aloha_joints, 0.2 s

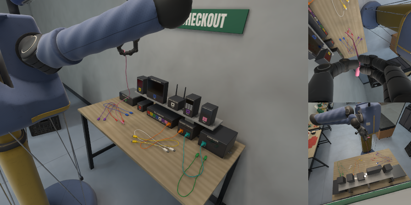R joints 136 63 -107 131 -65 43 15, 525 -204 590, -6 46 -88, -92 33 23, 0, tips 0 -12 159, 15 5 160, -15 10 161. Torso joints 829. Base. Camera -145 -1050 787, 68 58 -45, 67 -74 6
[2.381, 1.094, -1.869, 2.284, -1.131, 0.750, 0.266, 0.00, 0.000, -0.012, 0.159, 0.015, 0.005, 0.160, -0.015, 0.010, 0.161, 0.829, 0.000, 0.000, 0.000]

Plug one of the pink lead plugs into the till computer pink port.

[2.389, 1.197, -1.921, 2.303, -1.210, 0.716, 0.157, 0.00, 0.000, -0.006, 0.156, 0.015, 0.001, 0.157, -0.015, 0.006, 0.158, 0.829, 0.000, 0.000, 0.000]
